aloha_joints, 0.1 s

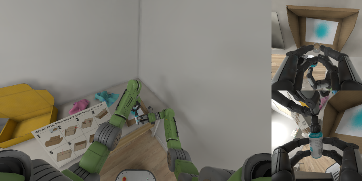R joints 7 3 25 59 118 -126 93, 473 -6 91, -10 96 -26, 59 -16 -79, 27, tips 18 -23 130, 18 20 130, -18 21 130, -18 -23 130. L joints -21 9 68 30 130 134 -86, 552 16 145, 2 0 -100, 53 -85 1, 13, tips 18 15 145, 18 -15 146, -18 -2 144, -18 7 145. Torso joints 789. Base. Camera 115 0 779, 72 1 -70, 1 -100 0
[-0.374, 0.148, 1.190, 0.521, 2.266, 2.335, -1.503, 0.11, 0.018, 0.015, 0.145, 0.018, -0.015, 0.146, -0.018, -0.002, 0.144, -0.018, 0.007, 0.145, 0.118, 0.044, 0.432, 1.030, 2.064, -2.202, 1.621, 0.22, 0.018, -0.023, 0.130, 0.018, 0.020, 0.130, -0.018, 0.021, 0.130, -0.018, -0.023, 0.130, 0.789, 0.000, 0.000, 0.000]

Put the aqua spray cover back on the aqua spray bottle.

[-0.367, 0.191, 1.168, 0.491, 2.269, 2.345, -1.515, 0.00, 0.018, -0.017, 0.126, 0.019, 0.031, 0.112, -0.018, 0.039, 0.109, -0.018, -0.037, 0.109, 0.118, 0.050, 0.434, 1.028, 2.065, -2.198, 1.622, 0.10, 0.018, -0.004, 0.118, 0.018, -0.009, 0.109, -0.018, -0.008, 0.110, -0.018, 0.009, 0.109, 0.789, 0.000, 0.000, 0.000]
